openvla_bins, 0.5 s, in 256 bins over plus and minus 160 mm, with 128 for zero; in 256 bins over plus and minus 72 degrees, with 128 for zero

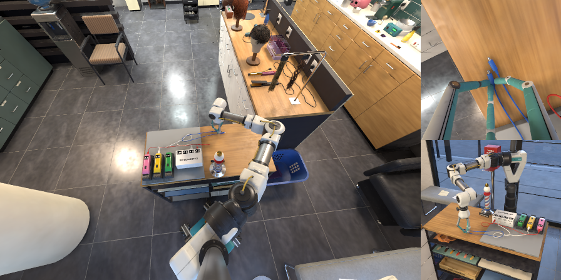R 57 -76 1213, 1 49 87, -73 60 -33, 4, tips 0 -7 197, 12 8 198, -4 1 198. Base. Head -42 60. Camera 1027, 0 -50 -87

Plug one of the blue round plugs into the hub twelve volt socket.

128 115 105 128 128 128 9 128 128 128 128 128 128 128 128 128 128 128 128 128 128
